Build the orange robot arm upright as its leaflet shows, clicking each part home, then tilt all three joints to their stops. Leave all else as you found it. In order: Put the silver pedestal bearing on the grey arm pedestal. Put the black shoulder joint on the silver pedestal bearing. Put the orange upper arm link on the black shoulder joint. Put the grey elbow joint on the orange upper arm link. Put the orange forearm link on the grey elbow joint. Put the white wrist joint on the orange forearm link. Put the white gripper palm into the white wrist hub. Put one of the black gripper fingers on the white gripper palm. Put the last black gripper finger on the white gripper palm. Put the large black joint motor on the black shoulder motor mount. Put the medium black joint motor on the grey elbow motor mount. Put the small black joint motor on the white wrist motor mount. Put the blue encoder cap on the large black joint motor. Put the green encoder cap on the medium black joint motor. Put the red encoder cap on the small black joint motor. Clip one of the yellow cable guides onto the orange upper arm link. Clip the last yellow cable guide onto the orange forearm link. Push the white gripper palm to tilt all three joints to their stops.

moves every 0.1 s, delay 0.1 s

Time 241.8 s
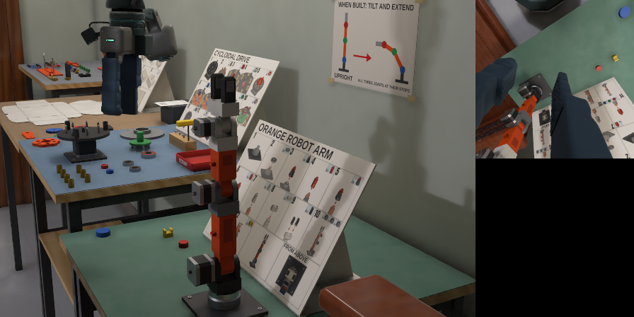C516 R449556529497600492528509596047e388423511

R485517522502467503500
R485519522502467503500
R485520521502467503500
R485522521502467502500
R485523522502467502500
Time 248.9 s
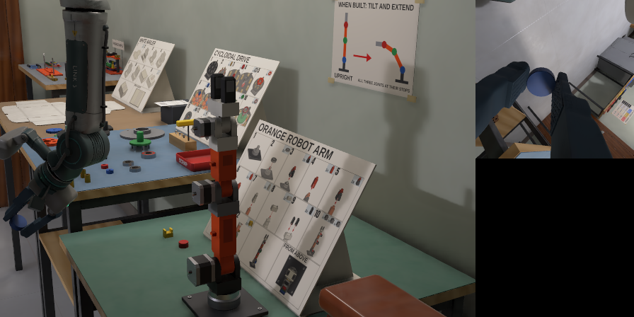C516 R383613545430564532436424513032e426477524

R522485510510532511500
R531487509512532509500
R542490505512532506500
R549493500512532503500
R554496494511532501500
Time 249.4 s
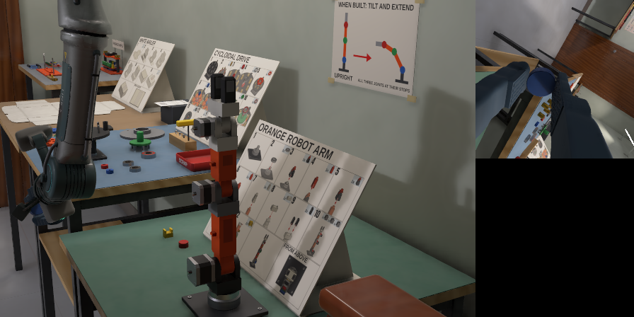C516 R396605550451541577464410525032e433484501

R557498489510531499500
R557500484509529497500
R555502479508528496500
R553503475507527495500
R550504471506525494500
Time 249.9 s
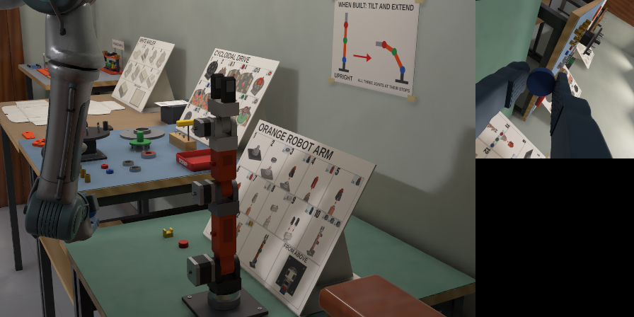C516 R426604543500525597476406524032e435494479

R548505467505524493500
R546505464505524492500
R543505461504523492500
R540505459503523492500
R537505456502522491500
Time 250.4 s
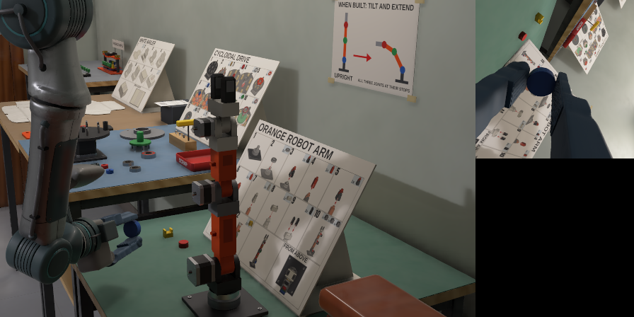C516 R451607525543512589475406525032e433505464

R534505454501522491500
R530505451500522490500
R527504450500522490500
R521504454500520491500
R515503460499517493500
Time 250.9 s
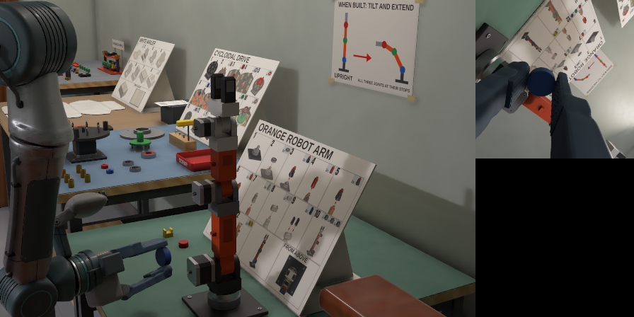C516 R469610499575500566471410533032e429516453

R510502469499513494500
R506501479499509496500
R503500490500505498500
hold
hold
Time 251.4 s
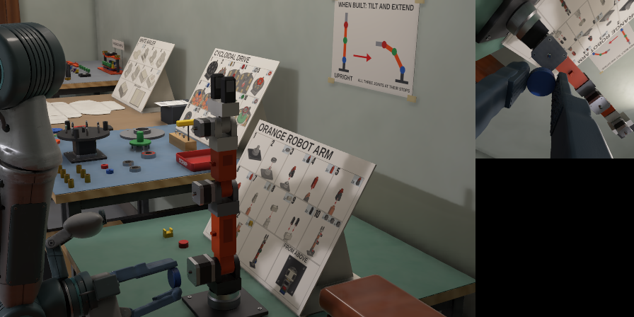C516 R475611484587493549471413541032e426522449

hold
hold
hold
R498499502
hold
R498499502
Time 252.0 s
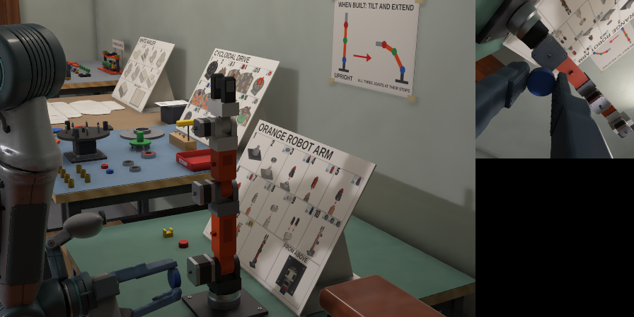C516 R474612484587493549471413540032e426522449

hold
hold
hold
R499501510
R501504519499500499500
R505504520
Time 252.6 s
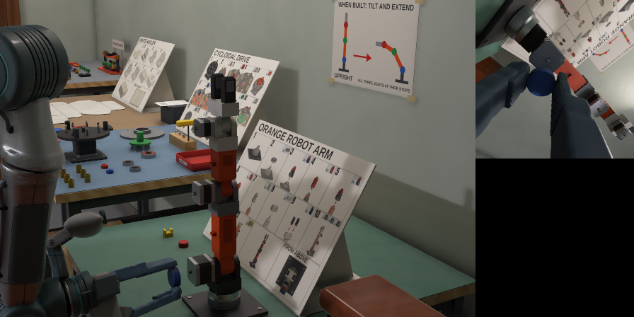C516 R474612487587493549471413540032e427523451

R508501515
R505499507
hold
hold
R499498501
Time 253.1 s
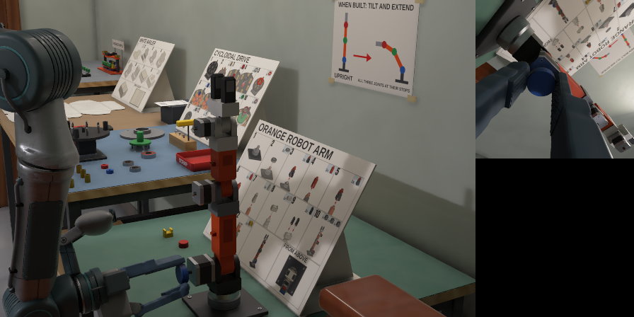C516 R477614492587493549470414541032e429524458

hold
R500499501
R500499501
R502499502
R503499503500500501500
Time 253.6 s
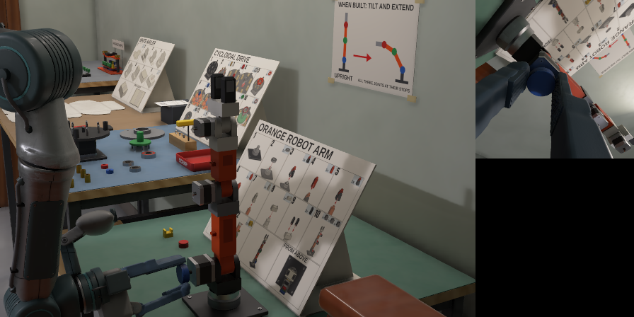C516 R478614493587493549470414541032e429524458

R503499503
R503498503
R504498504
R504498504
R504498504
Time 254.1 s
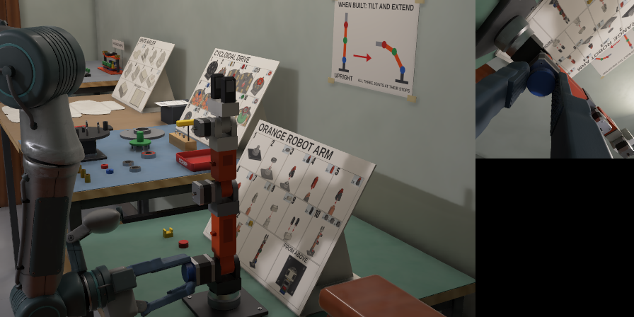C516 R480614494587494548471414541032e430524460

R506499505
R508498506
R500499501
R499499501
hold
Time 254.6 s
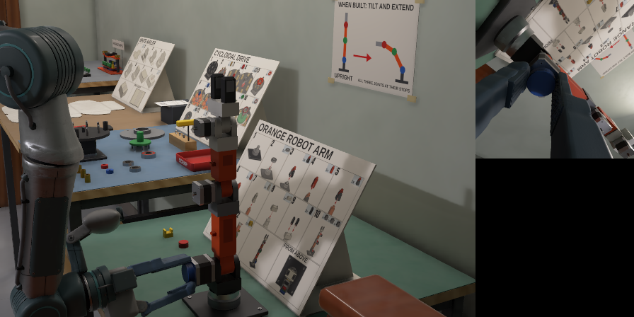C516 R480614493587494549471414541032e430524460

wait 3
R498499502
R497499501
hold
hold
R499498500500500500500
hold
hold
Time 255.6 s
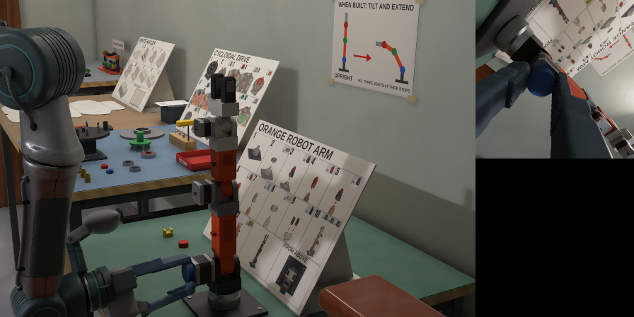C516 R480614493587494549471413541032e430524460

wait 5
R499498500500500500513
hold
hold
hold
hold
